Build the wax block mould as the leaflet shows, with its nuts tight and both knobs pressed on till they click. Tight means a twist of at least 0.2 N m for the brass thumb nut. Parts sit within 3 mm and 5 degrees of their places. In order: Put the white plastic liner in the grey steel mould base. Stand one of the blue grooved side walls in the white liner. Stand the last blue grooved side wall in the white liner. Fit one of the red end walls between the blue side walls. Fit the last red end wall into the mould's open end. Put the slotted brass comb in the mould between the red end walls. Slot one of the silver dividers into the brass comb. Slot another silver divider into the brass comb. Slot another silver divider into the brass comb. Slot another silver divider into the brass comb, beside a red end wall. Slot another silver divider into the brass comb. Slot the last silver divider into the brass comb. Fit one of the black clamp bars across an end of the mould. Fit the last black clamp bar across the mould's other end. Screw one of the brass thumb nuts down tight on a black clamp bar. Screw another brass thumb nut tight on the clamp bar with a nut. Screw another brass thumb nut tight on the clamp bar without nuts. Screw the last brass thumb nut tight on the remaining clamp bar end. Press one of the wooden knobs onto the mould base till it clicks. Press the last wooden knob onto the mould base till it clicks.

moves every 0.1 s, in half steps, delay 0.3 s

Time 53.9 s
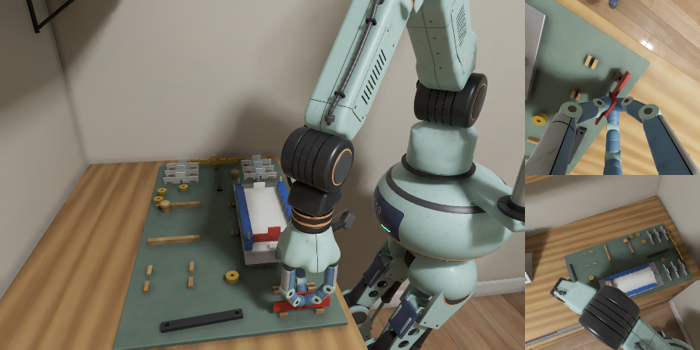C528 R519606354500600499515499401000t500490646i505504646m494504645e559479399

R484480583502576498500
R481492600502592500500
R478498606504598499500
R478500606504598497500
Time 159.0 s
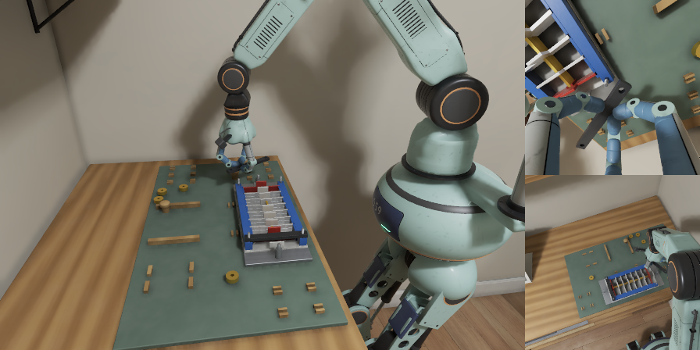C528 R488601459502600508446494584009t500480632i505507631m492507630e546476447

R507516496502516500500
R502510500
hold
R500500500
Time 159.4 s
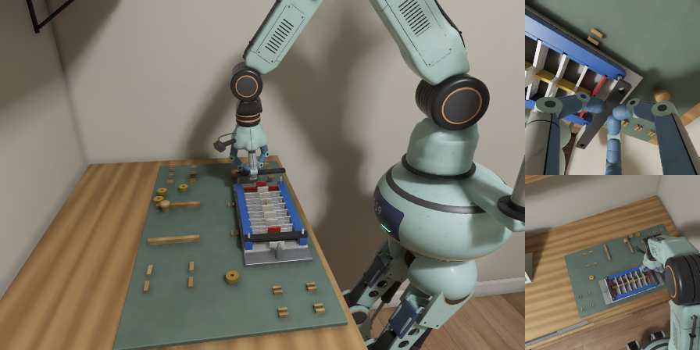C528 R494603456504599511483490598009t500480632i505507631m493507630e548474445

hold
R498498500498500500500
R498494498492500502500
R496490499487500505500
R496494501
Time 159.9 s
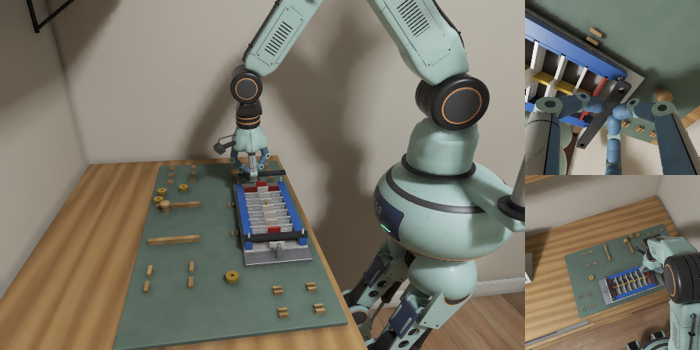C528 R494604456504599510484490598009t500480632i505507631m493507630e547474445

R498502500495500503500
R500506500
hold
hold
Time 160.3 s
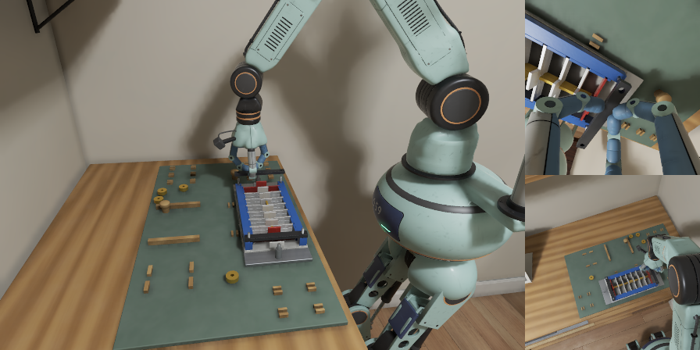C528 R494603455502600504484496599009t500480632i505507631m493507630e548474447

hold
R500502500
R502506500502500498500
R502508500
R500508500
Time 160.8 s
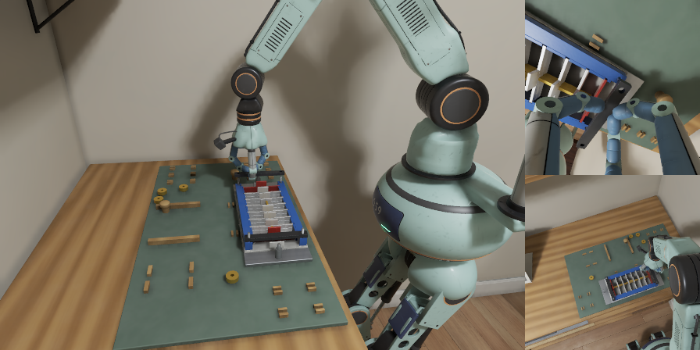C528 R494604455501600503484497599009t500480632i505507631m493507630e548474447

R500506502
R498504502
R500504500
R501504496
